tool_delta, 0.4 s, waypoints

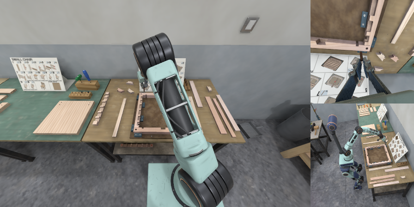R -96 556 681, -16 91 39, -93 0 -38, 9. Base. Head 0 49. Camera 688, 0 75 66, 100 0 0

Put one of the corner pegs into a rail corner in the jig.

R498529510500500500492 B500500500 E500499
